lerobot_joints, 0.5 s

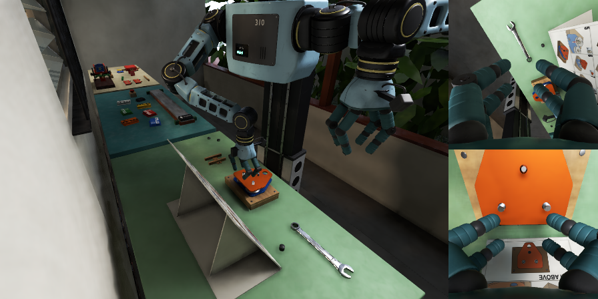R joints 57 -1 -114 97 -127 74 -147, 216 74 94, 0 0 -100, 21 98 1, 51, tips 19 -33 117, 19 34 117, -19 32 117, -19 -33 117. L joints 74 121 -72 136 -81 87 -21, 261 430 382, 0 0 -100, 79 -61 0, 30, tips 19 23 131, 19 -23 131, -19 -23 131, -19 23 131. Torso joints 934. Base. Camera 734 579 620, -56 -66 -50, -76 65 -2
{"right_j1.pos": 57.1, "right_j2.pos": -0.8, "right_j3.pos": -114.5, "right_j4.pos": 97.1, "right_j5.pos": -127.5, "right_j6.pos": 74.0, "right_j7.pos": -147.1, "right_grip.pos": 46, "right_thumb_x.pos": 18.6, "right_thumb_y.pos": -33.4, "right_thumb_z.pos": 116.6, "right_index_x.pos": 18.6, "right_index_y.pos": 33.8, "right_index_z.pos": 116.9, "right_middle_x.pos": -18.6, "right_middle_y.pos": 32.5, "right_middle_z.pos": 116.6, "right_ring_x.pos": -18.6, "right_ring_y.pos": -32.7, "right_ring_z.pos": 116.6, "left_j1.pos": 74.3, "left_j2.pos": 120.9, "left_j3.pos": -71.6, "left_j4.pos": 136.2, "left_j5.pos": -81.3, "left_j6.pos": 87.5, "left_j7.pos": -21.1, "left_grip.pos": 27, "left_thumb_x.pos": 18.5, "left_thumb_y.pos": 23.2, "left_thumb_z.pos": 130.8, "left_index_x.pos": 18.6, "left_index_y.pos": -23.2, "left_index_z.pos": 130.9, "left_middle_x.pos": -18.6, "left_middle_y.pos": -23.0, "left_middle_z.pos": 130.9, "left_ring_x.pos": -18.6, "left_ring_y.pos": 23.0, "left_ring_z.pos": 130.7, "t1.pos": 933.5, "forward.pos": 0.0, "left.pos": 0.0, "turn_left.pos": 0.0}

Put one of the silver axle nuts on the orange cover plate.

{"right_j1.pos": 60.1, "right_j2.pos": 10.7, "right_j3.pos": -113.1, "right_j4.pos": 111.0, "right_j5.pos": -129.0, "right_j6.pos": 77.0, "right_j7.pos": -134.9, "right_grip.pos": 20, "right_thumb_x.pos": 18.6, "right_thumb_y.pos": -16.0, "right_thumb_z.pos": 108.9, "right_index_x.pos": 18.6, "right_index_y.pos": 18.2, "right_index_z.pos": 109.0, "right_middle_x.pos": -18.6, "right_middle_y.pos": 18.2, "right_middle_z.pos": 108.9, "right_ring_x.pos": -18.6, "right_ring_y.pos": -18.4, "right_ring_z.pos": 108.9, "left_j1.pos": 74.3, "left_j2.pos": 120.9, "left_j3.pos": -71.5, "left_j4.pos": 136.3, "left_j5.pos": -81.3, "left_j6.pos": 87.6, "left_j7.pos": -20.9, "left_grip.pos": 27, "left_thumb_x.pos": 18.5, "left_thumb_y.pos": 23.1, "left_thumb_z.pos": 130.9, "left_index_x.pos": 18.6, "left_index_y.pos": -22.5, "left_index_z.pos": 130.9, "left_middle_x.pos": -18.6, "left_middle_y.pos": -23.1, "left_middle_z.pos": 130.9, "left_ring_x.pos": -18.6, "left_ring_y.pos": 22.3, "left_ring_z.pos": 130.8, "t1.pos": 933.5, "forward.pos": 0.1, "left.pos": -0.1, "turn_left.pos": 0.0}
